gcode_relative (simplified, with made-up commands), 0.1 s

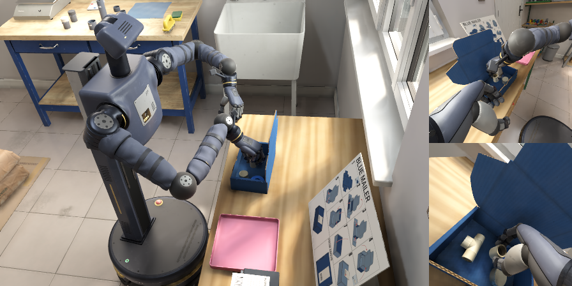R 514 62 845, 0 0 -100, 100 6 0, 21, tips 15 31 124, 24 67 125, 6 67 125, -10 42 56, -22 42 51. L 364 185 941, -33 -40 -85, -85 52 9, 32, tips 15 -23 124, 21 -70 125, 4 -71 126, -12 -71 122, -27 -73 109. Base. Camera 820 -1061 1961, -29 70 -65, 95 31 -9

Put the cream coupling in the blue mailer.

T1 G91 G1 X-0.2 Y0.1 Z-8.9 A0.0 B0.0 C0.0 S6.7
T2 G91 G1 X0.0 Y0.0 Z0.0 A0.0 B0.0 C0.0 S32.2
